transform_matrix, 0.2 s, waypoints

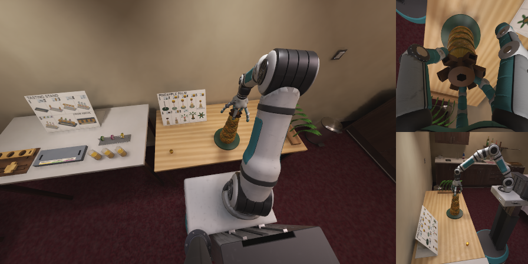R 579 -167 1106, 2 -1 -100, 83 -55 2, 55, tips 0 -52 146, 89 -29 145, 15 23 147, -15 23 147, -89 -29 144. Base. Camera 13 176 1786, 55 -8 -83, -14 -99 0
matrix: 0.551 0.834 0.023 0.579 0.834 -0.551 -0.006 -0.167 0.007 0.022 -1.000 1.106; gripper: 0.055; thumb: 0.000 -0.052 0.146; index: 0.089 -0.029 0.145; middle: 0.015 0.023 0.147; ring: -0.015 0.023 0.147; little: -0.089 -0.029 0.144
base: 0.000 0.000 0.000

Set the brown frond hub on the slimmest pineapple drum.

matrix: 0.548 0.837 0.007 0.580 0.837 -0.548 -0.001 -0.167 0.003 0.007 -1.000 1.095; gripper: 0.041; thumb: 0.000 -0.032 0.142; index: 0.089 -0.028 0.146; middle: 0.009 0.008 0.140; ring: -0.008 0.008 0.140; little: -0.089 -0.029 0.145
